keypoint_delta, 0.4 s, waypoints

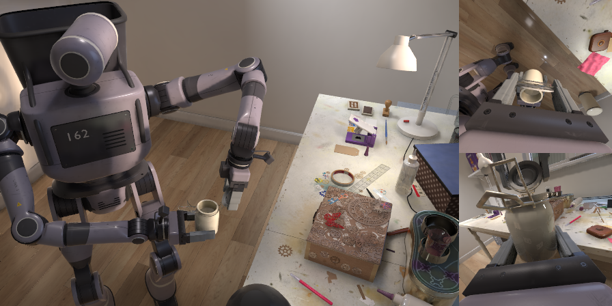R -61 879 840, 98 5 17, 17 0 -99, 72. L 3 778 851, -19 98 -4, 15 -1 -99, 67. Camera 995, 0 59 81, 100 0 0

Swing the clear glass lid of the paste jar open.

R499500500502498488498499507 L505501502496500503497500494
